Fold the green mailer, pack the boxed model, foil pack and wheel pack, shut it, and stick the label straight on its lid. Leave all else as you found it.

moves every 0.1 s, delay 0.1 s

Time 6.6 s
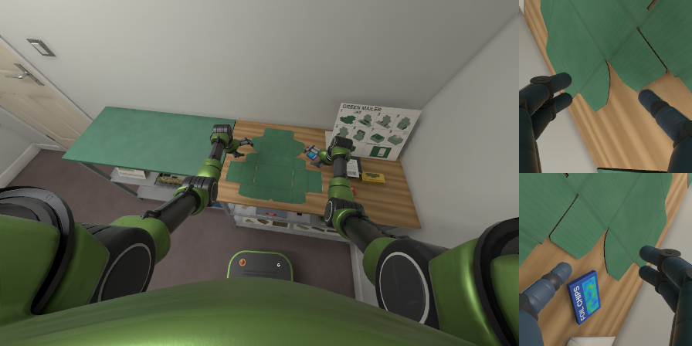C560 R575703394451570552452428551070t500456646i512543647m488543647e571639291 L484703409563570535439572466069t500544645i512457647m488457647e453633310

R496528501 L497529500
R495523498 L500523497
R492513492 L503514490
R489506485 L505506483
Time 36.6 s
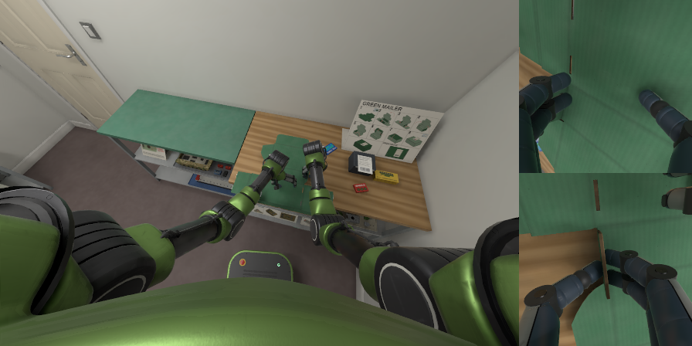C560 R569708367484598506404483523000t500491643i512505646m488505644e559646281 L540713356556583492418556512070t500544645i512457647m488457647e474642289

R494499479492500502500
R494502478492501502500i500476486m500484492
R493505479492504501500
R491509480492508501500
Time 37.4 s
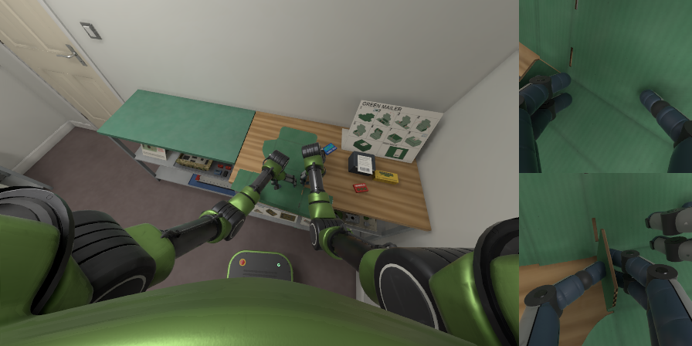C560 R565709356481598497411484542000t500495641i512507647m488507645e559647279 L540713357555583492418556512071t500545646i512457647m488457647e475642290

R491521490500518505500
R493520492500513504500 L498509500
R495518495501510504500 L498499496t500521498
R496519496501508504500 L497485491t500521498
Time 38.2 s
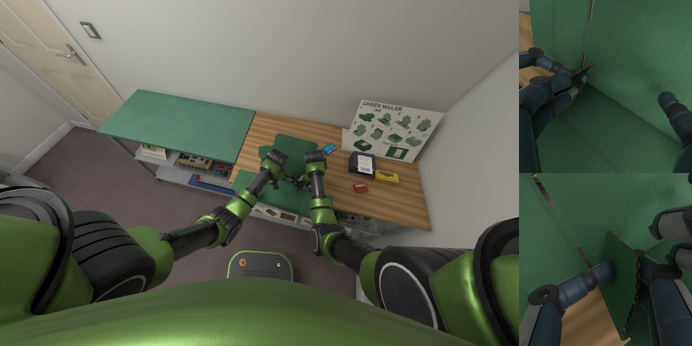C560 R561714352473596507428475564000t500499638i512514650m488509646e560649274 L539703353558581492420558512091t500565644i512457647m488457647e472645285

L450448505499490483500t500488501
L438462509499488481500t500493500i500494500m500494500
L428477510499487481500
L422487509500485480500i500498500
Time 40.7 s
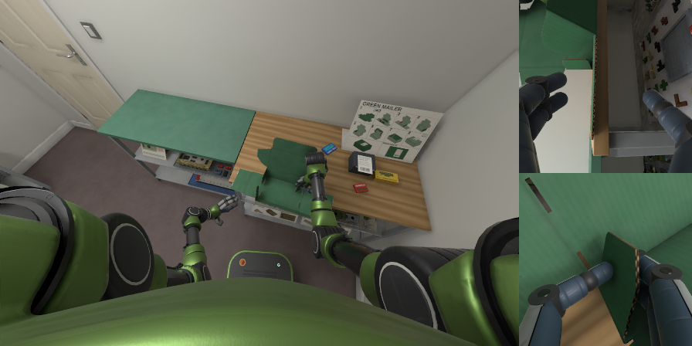C560 R561715352472595510430472565000t500499638i512514650m488509646e560650273 L469726336586510550491599495079t500549645i512453647m488453647e452654245

hold
R500510500500500500500 L497521506500502499500
R499511498502500499500 L493540512500504499500
R499511498504500499500 L493546518500506499500
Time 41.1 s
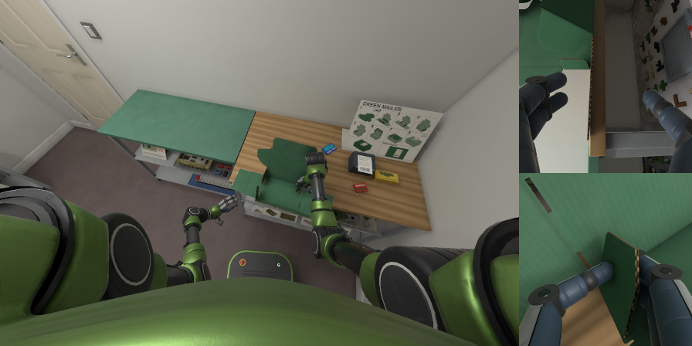C560 R560715352472595511430472565000t500499638i512513650m488509646e560650272 L468731338587509548492600496079t500549645i512453647m488453647e449654252

R499512497504499498500 L496538521500506499500
R499512497505499498500 L502523524500504500500
R499512497505499498500 L508511527
L513503532
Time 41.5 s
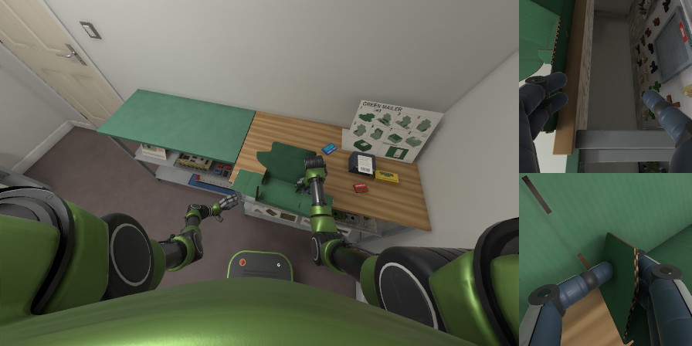C560 R561716351475595518429469563000t500499638i512514650m488509646e560651266 L468741345590507544493600497079t500549645i512453647m488453647e440652272

L516501535
L513500528
hold
hold
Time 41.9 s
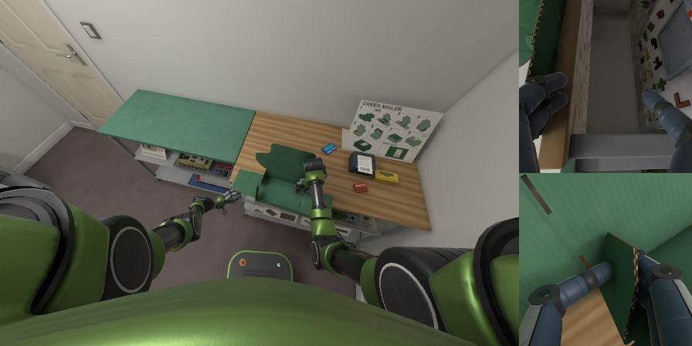C560 R560716351475595520429468563000t500499638i512514650m488509646e559652265 L472741355590508543493600497079t500549645i512453647m488453647e438648284

hold
hold
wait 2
L500501500
hold
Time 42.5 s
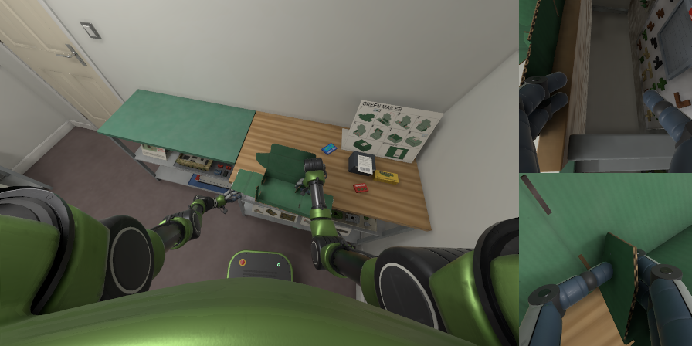C560 R560716351475595520429468563000t500499638i512514650m488509646e559652265 L472741355590508543492600497079t500549645i512453647m488453647e438647286

L500500500
hold
hold
hold
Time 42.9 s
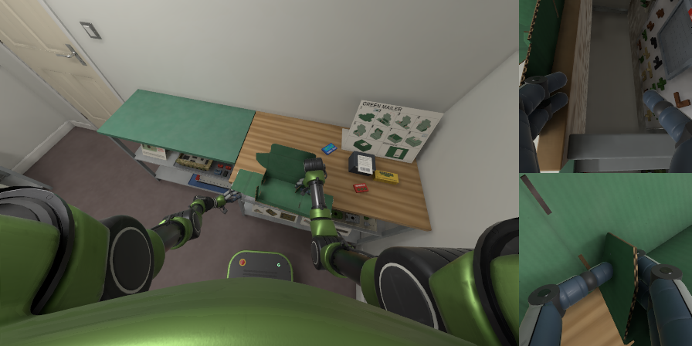C560 R560716351475595520429468563000t500499638i512514650m488509646e559652265 L472741355590508543492600497079t500549645i512453647m488453647e438647285

L503489500497500499500
L505478501495500498500
L506468500493500497500
L509462499491499496500
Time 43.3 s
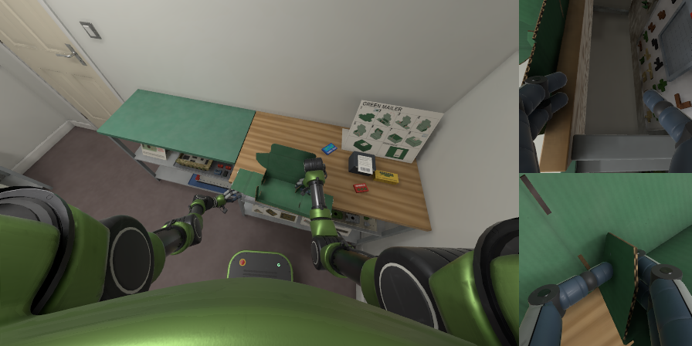C560 R560716351475595520429468563000t500499638i512514650m488509646e559652265 L473737355590509543494600493079t500549645i512453647m488453647e441651275

L512458496489499494500
L518456493486500493500
L522456490484501491500i500498500
L527460487481502491500
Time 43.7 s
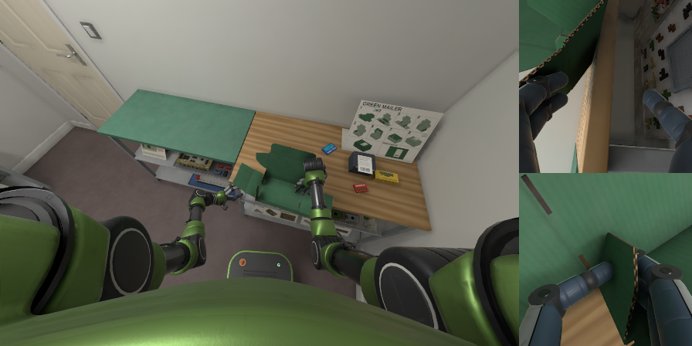C560 R560716351475595520429468563000t500499638i512514650m488509646e559652265 L477723353590509543500598479078t500549645i512454647m488453647e446654262

L530464484480503490500t500502500i500494500m500497500
L529469482476504490500
L526474482473505491500t500503500i500493499
L523478482470506491500t500503500i500493499m500497500
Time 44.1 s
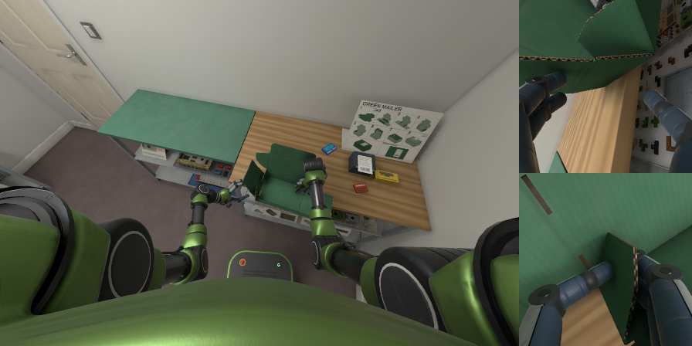C560 R560716351475595520429468563000t500499638i512513650m488509646e559652265 L485712349592510539508591458082t500550646i512451647m488451647e447654258

L520482483469507492500t500504500i500493499m500497500
L517486486470506492500i500494500
L515489489474505493500t500499500i500501500m500502500
L513492494t500495500i500506501m500504500
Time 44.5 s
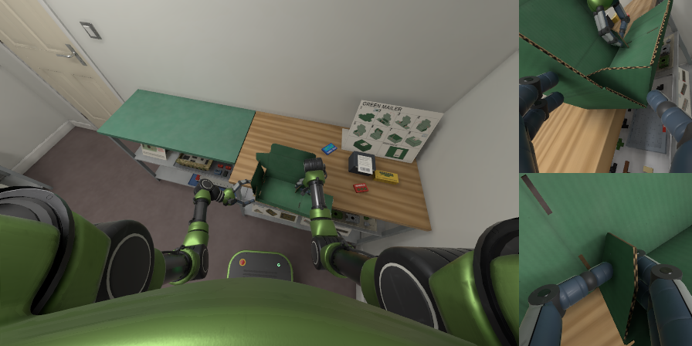C560 R560716351475595520429468563000t500499638i512513650m488509646e559652265 L493705342595513528513566426091t500554646i512443646m488448647e447654261

L512494498495500498500t500487500i500513501m500509500
L511495501502498500500t500484500i500515501m500511500
L511496503505497501500t500492500i500509500m500505500
L510496505506497503500t500495500i500507500m500505500
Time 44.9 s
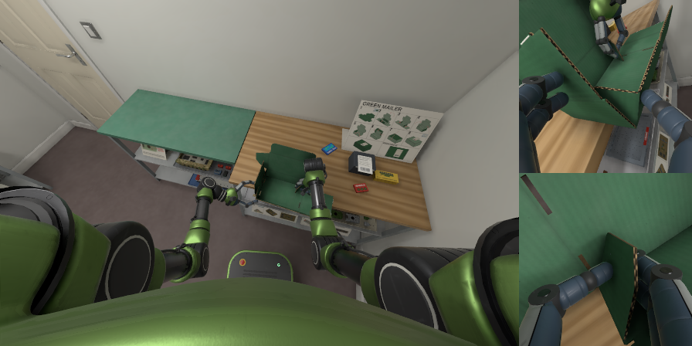C560 R560716351475595520429468563000t500499638i512514650m488509646e559652265 L496703340596513526514559420073t500544646i512452647m488455647e448654260

L509497505506499504500t500496499i500507499m500505499
L509497504505500505500i500506500m500506500
L508497504505501506500t500495500i500506500m500505500
L508498503505501506500t500495500i500506500m500505500
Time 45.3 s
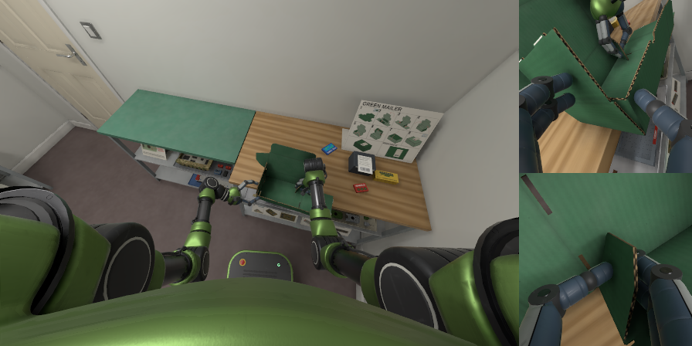C560 R560716351475595520429468563000t500499638i512513650m488509646e559652265 L499701342595515529513565425061t500538645i512460646m488462646e448654258

L507498503505502508500t500494500i500505500m500504500
L509499502504502514500t500494500i500505500m500504500
L511501500502502523500i500505500m500504500
L513503499502502529500t500495500i500505500m500504500
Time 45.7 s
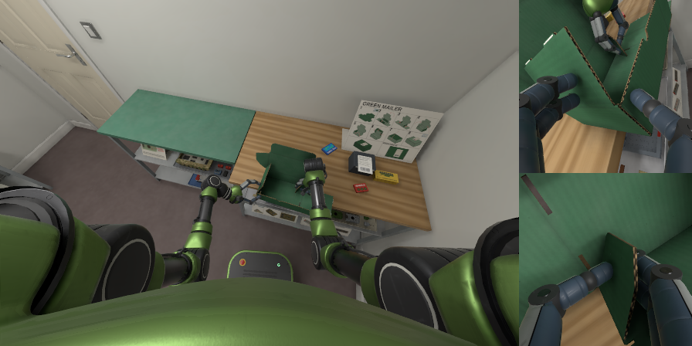C560 R560716351475595520429468563000t500499638i512513650m488509646e559652265 L502701343593525528502570429051t500533645i512465646m488467646e449654256

L514505498502502533500
L513508499503503534500t500500499i500501500m500499500
L512510500503504534500t500502500i500498500
L510514501503508533500i500498500
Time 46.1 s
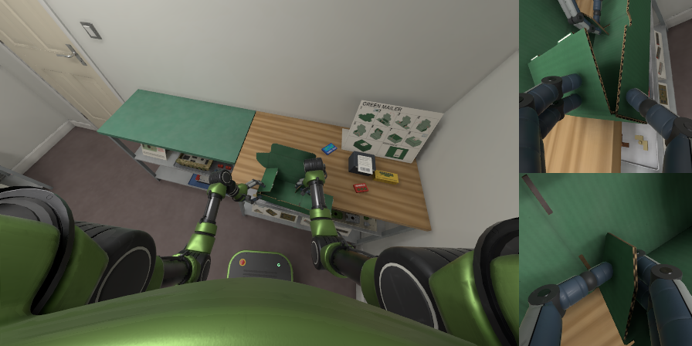C560 R560716351475595520429468563000t500499638i512513650m488509646e559652266 L505703342580553527478569430046t500530645i512468646m488467646e449654255

L507516502501511532500i500499500
L503515503501517528500t500502500i500499500m500502500
L500512503502521523500t500504500i500497500m500500499
L495509503502526517500t500506500i500496500m500499500
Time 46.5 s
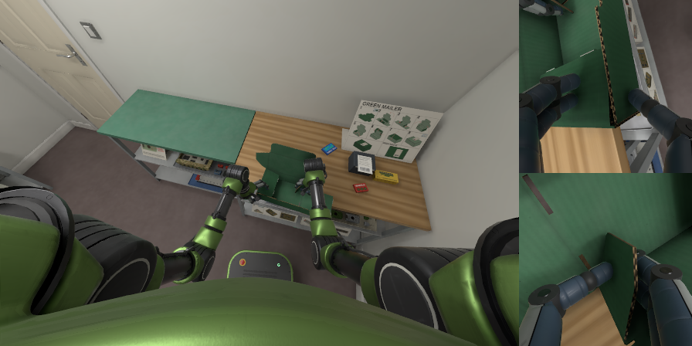C560 R560716351475595520429468563000t500499638i512513650m488509646e559652265 L506707342559578521447557437051t500533645i512466646m488463647e452654261

L491507504502529514500t500506500
L490506505502531512500t500503500
L492506507502532510500t500499500i500501500m500501500
L495506510503532510500t500495500i500504500m500505500
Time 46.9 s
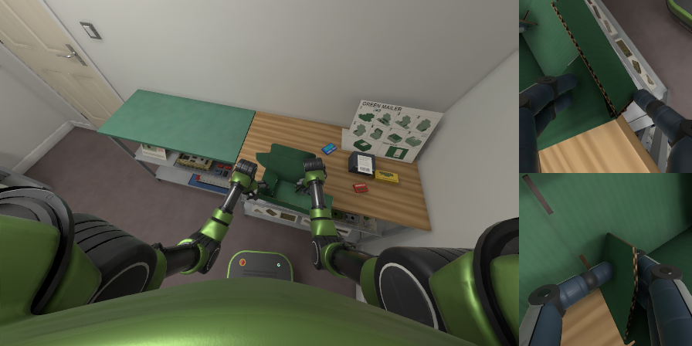C560 R560716351475595520429468562000t500499638i512513650m488509646e559652265 L504709343550587507422548461062t500539645i512463646m488457646e455653267

L497505512503532510500t500493500i500505500m500507500
L500505513504531510500
L501505513504528510500
L502505511505524510500m500504500
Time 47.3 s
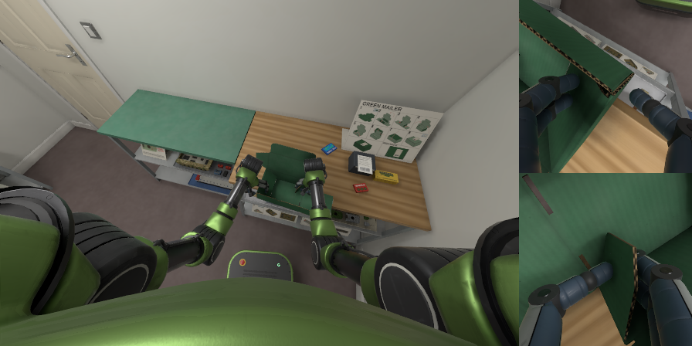C560 R560716351475595520429468562000t500499638i512513650m488509646e559652265 L503711347539592493408539500053t500533645i512466646m488460646e459651274

L502504510506520510500
L503504508507518510500
L502504507506516510500t500496499i500506499m500506500
L502504505505512508500m500505500
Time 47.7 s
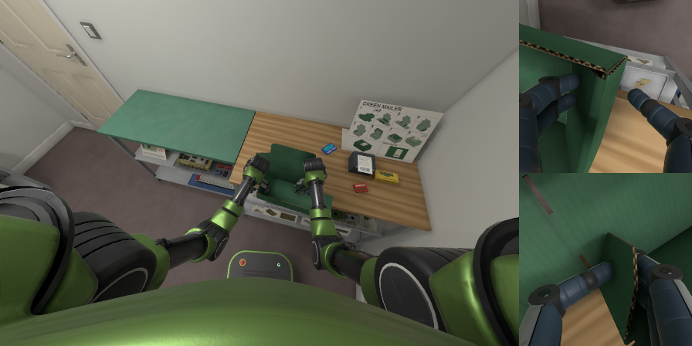C560 R560716351475595520429468562000t500499638i512513650m488509646e559652265 L503712350529595491407530522051t500532645i512465646m488462646e461650276

Lm500505500
Lt500497500i500507500m500504500
Lt500497500
Lt500496500i500507500m500504500
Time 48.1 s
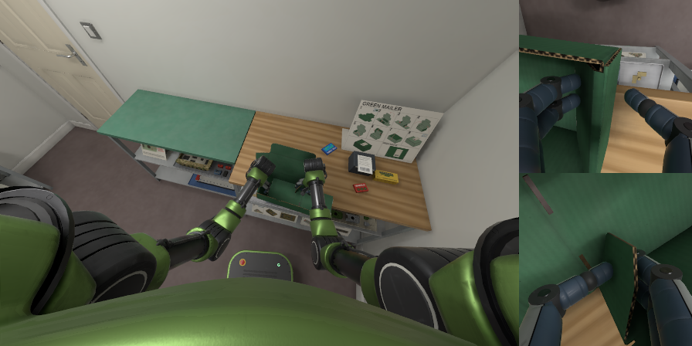C560 R560716351475595520429468562000t500499638i512513650m488509646e559652265 L504712351521597493408522533043t500528644i512468646m488467646e463650276

Lt500495499i500508499m500505499
Lt500495499i500509499m500506499
Lt500505501i500501500m500502500
Lt500507502m500501501
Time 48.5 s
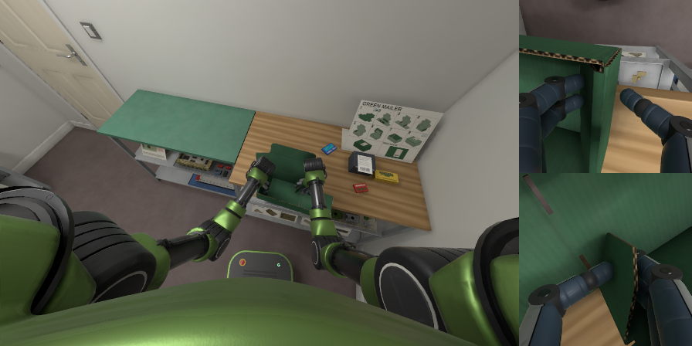C560 R560716351475595520429468562000t500499638i512513650m488509646e559652265 L504712351521597493408522533035t500523644i512471646m488471646e463650276

Lt500505502m500499501
L502504501502500507500t500497500i500503500m500502500
L507509501505500517500t500492498i500506499m500505499
L513514502508500526500t500487496i500511498m500510498
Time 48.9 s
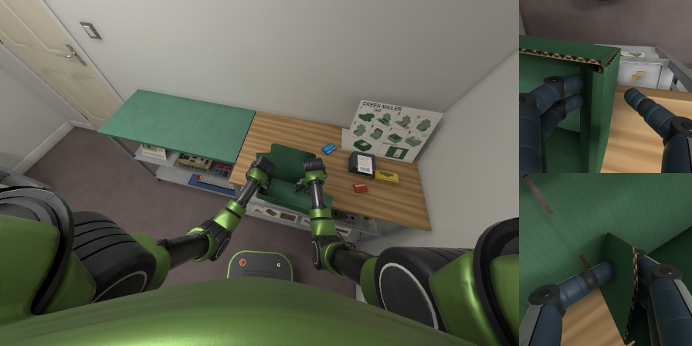C560 R560716351475595520429468562000t500499638i512513650m488509646e559652265 L504713351517598494407518533039t500527645i512470646m488470647e465649277

L516516503510500530500t500484495i500514497m500513497
L513512502508500522500t500485494i500514496m500514496
L508506502504500508500t500478490i500516495m500516495
L503503502500500496500t500476489i500513497m500512497
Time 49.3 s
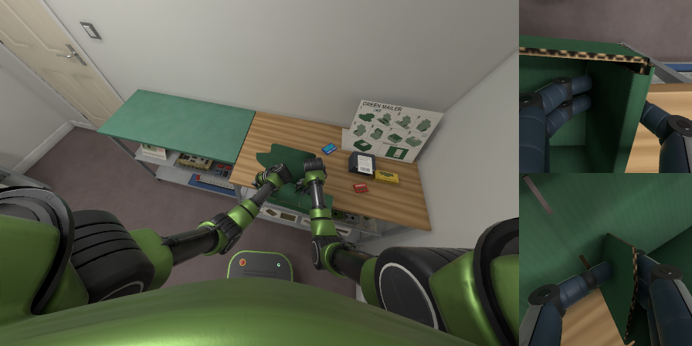C560 R560716351475595520429468563000t500499638i512513650m488509646e559652265 L507717351489599503406489533025t500521643i512480644m488479644e473646281

L501502503497501490500t500472488i500513497m500512497
L501502503496501488500
L501501503496501487500i500513496
R499508499 L502501502496500486500m500512496
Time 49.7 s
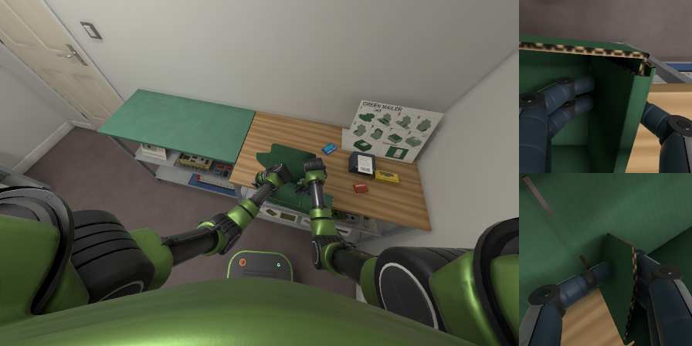C560 R561716351475595520429468563000t500499638i512513650m488509646e559652266 L507717352495600502406495533020t500519643i512482644m488482644e472647280

L502501502496500486500t500477489
L503500502495500486500t500479490
L503499501496501486500t500481491
L503499501496501486500t500482492
